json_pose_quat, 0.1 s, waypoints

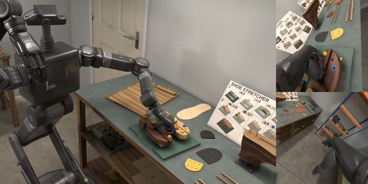R 417 -308 579, 0 0 -100, 100 0 0, 96, tips 15 -12 123, 21 106 124, 4 106 125, -13 107 122, -28 104 102. L 545 329 68, 4 0 -100, -86 -52 -3, 2, tips 15 -35 104, 19 -58 105, 6 -45 63, -10 -43 56, -22 -42 51. Base. Camera 1285 -775 1022, -58 67 -47, 73 68 6
{"right": {"position": [0.417, -0.308, 0.579], "rotation": [0.000, 0.707, 0.707, 0.001], "gripper": 0.096, "thumb": [0.015, -0.012, 0.123], "index": [0.021, 0.106, 0.124], "middle": [0.004, 0.106, 0.125], "ring": [-0.013, 0.107, 0.122], "little": [-0.028, 0.104, 0.102]}, "left": {"position": [0.545, 0.329, 0.068], "rotation": [0.010, -0.871, 0.491, -0.015], "gripper": 0.002, "thumb": [0.015, -0.035, 0.104], "index": [0.019, -0.058, 0.105], "middle": [0.006, -0.045, 0.063], "ring": [-0.010, -0.043, 0.056], "little": [-0.022, -0.042, 0.051]}, "base": [0.000, 0.000, 0.000]}

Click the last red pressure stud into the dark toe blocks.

{"right": {"position": [0.421, -0.308, 0.578], "rotation": [-0.001, 0.707, 0.707, 0.000]}, "left": {"position": [0.542, 0.330, 0.063], "rotation": [0.003, -0.872, 0.490, 0.000], "gripper": 0.000, "thumb": [0.019, -0.050, 0.097], "index": [0.021, -0.042, 0.099], "ring": [-0.010, -0.042, 0.057]}}
